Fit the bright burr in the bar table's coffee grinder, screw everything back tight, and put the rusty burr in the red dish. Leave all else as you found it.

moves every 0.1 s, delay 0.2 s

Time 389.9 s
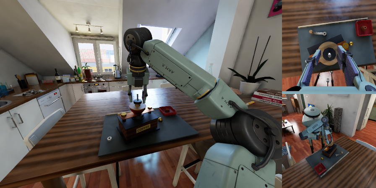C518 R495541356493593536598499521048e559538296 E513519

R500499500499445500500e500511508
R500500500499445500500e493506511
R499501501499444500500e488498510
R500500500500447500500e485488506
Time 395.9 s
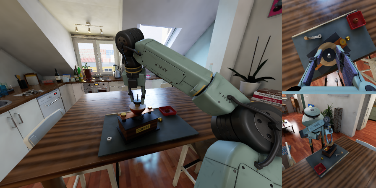C518 R495541357507592538599499483039e556533293 E513519

hold
hold
hold
hold
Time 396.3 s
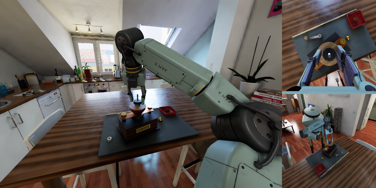C518 R495541356507592538598500483049e556533293 E513519

hold
R500499500
R501493500502500501500e500501502
R501486500503499502500e499501502
R500476500505496502500e498500502
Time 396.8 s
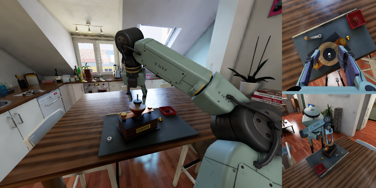C518 R495541356507593537598500482054e556533293 E513519

R499470503506491502483e497500503
R497473510505479502500e498506508
R494484517503467500500e499514515
R492495524501457497500e495519523
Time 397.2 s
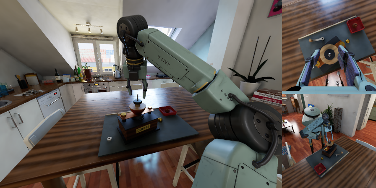C518 R495531357501590544599504489054e555533294 E513519

R490505528500450494500e488521529
R489513530499448493500
R489518529500448492500
R489524528501448491500
